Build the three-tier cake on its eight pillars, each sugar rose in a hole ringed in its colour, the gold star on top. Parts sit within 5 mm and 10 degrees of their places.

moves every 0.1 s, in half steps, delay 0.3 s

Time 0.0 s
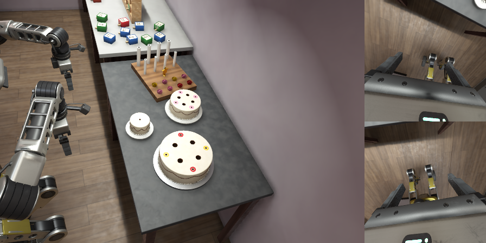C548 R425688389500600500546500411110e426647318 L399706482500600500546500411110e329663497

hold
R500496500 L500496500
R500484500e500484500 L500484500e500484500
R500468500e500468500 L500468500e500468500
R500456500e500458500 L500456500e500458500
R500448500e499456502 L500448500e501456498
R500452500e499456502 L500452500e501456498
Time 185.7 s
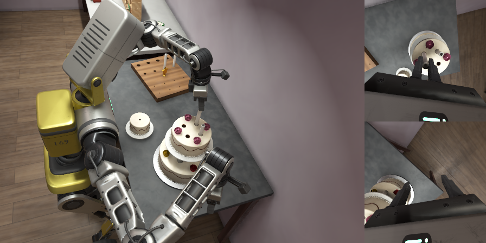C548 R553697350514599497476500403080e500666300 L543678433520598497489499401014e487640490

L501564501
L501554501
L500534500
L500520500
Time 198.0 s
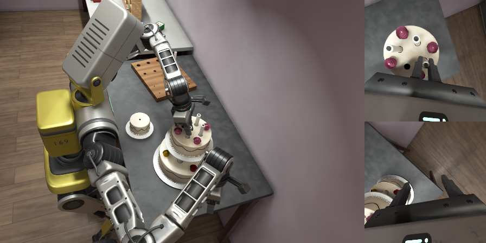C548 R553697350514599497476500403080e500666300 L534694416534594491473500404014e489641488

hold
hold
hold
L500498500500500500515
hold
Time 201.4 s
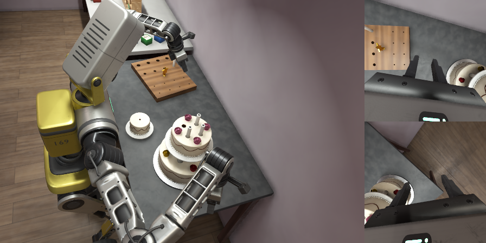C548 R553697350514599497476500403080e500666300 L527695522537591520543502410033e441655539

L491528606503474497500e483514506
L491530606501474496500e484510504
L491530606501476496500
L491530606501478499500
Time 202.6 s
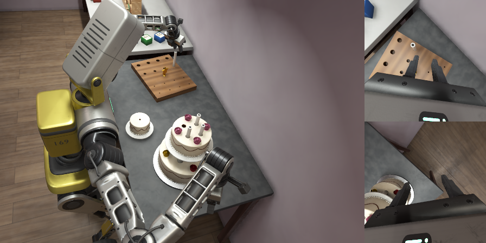C548 R553697350514599497476500403080e500666300 L522716586528589536579501438033e440666541

L502524513
hold
hold
hold
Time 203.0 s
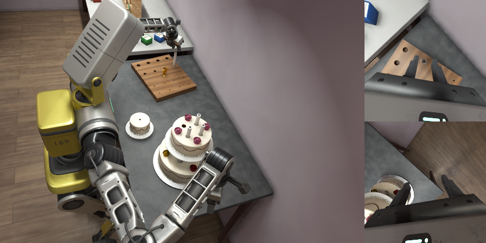C548 R553697350514599497476500403080e500666300 L521725598527588538580501440033e444670540

L500500500
hold
L500510500
L503528500
L503540500
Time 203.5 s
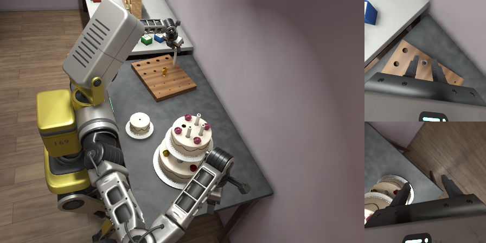C548 R553697350514599497476500403080e500666300 L521725598528588538580500440033e444670540

L501542501
L499532501
L500516500
hold
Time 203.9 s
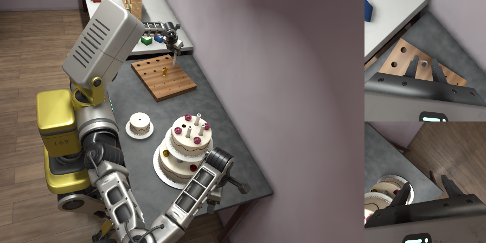C548 R553697350514599497476500403080e500666300 L521732598528588538580501440033e445673540

hold
L500500500500500500475
hold
hold
hold
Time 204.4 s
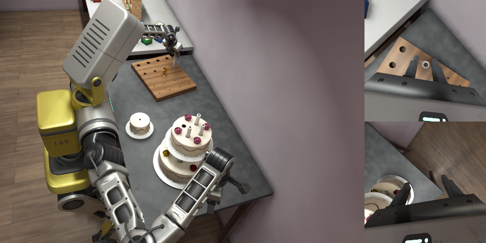C548 R553697350514599497476500403080e500666300 L521735598528588538580500440033e445674540

L500496500
L500476500
L500454500
L499442499
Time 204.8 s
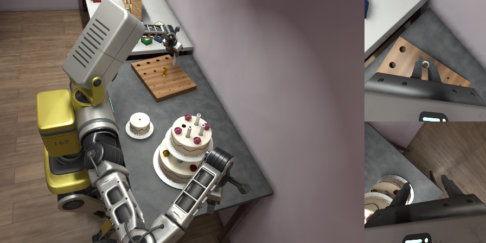C548 R553697350514599497476500403080e500666300 L521734598528588538580501440014e445674540

L500440494e492472500
L503442475e484468502
L504448448500502500500
L504450425500504500500
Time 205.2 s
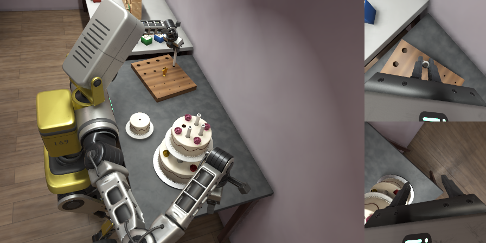C548 R553697350514599497476500403080e500666300 L521722597528588538580500440014e444669540

L505450409499508499500
L506448400499512499500
L508450395499514501500
L508452395499516501500
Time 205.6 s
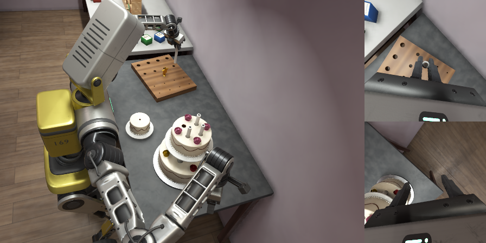C548 R553697350514599497476500403080e500666300 L522711580530588537577500437014e437664541

L509454394499518501500
L507454392500522500500e496476496
L507456392500524500500e501478496
L507456392499526501500e508478494
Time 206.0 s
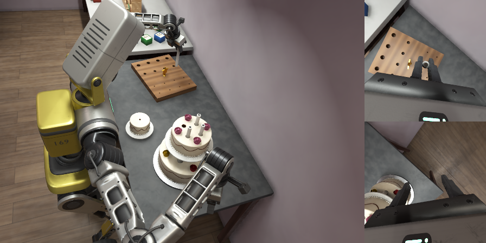C548 R553697350514599497476500403080e500666300 L524702561533588533571500429014e433661541

L509458394499528501500
L509458391499528499500
L507458392499528499500
L507458392499530501500
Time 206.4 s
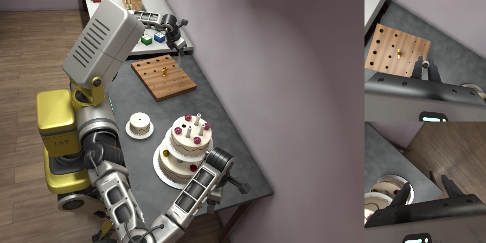C548 R553697350514599497476500403080e500666300 L525692538539588527556501417014e435656540

L507460392499530501500
L507462390500530500500e534466480
L507462390500528500500e537462477
L507462390500528500500e541462473
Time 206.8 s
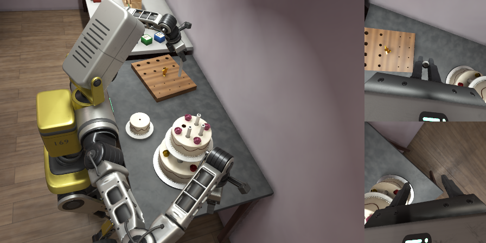C548 R553697350514599497476500403080e500666300 L527683515543588517537500407014e440651538

L507462390500528500500
L507464390500528500500
L506466388497528500500
L505468390497526500500
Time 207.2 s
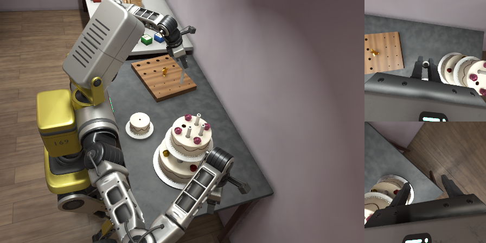C548 R553697350514599497476500403080e500666300 L528675491546588509517501401014e449643532

L505470390500524500500
L506474388500520500500e548464443
L507478387500518500500e546464439
L507484387499516499500e547470435
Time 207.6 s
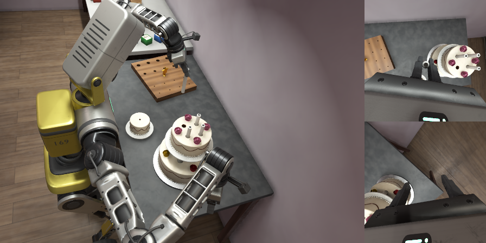C548 R553697350514599497476500403080e500666300 L529668468547588499498500400014e460637523

L506492388499514499500e546476430
L505510392500512500500e543484433
L503526405500508500500e540492439
L504540436e529504462
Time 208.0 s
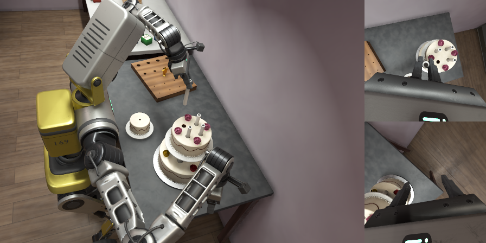C548 R553697350514599497476500403080e500666300 L531665444546588494486500401014e470630509

L501544470499502499500e517510486
L500530492
hold
L500502500
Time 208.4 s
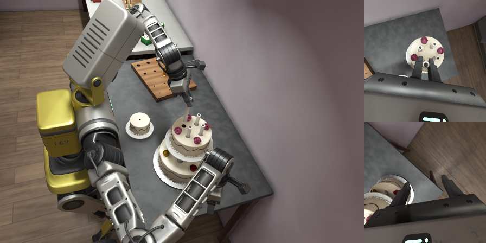C548 R553698350514599497476500403080e500666300 L531673429546588492482500402014e476630499

L500500500
hold
L499504501
L497510500
L499520501
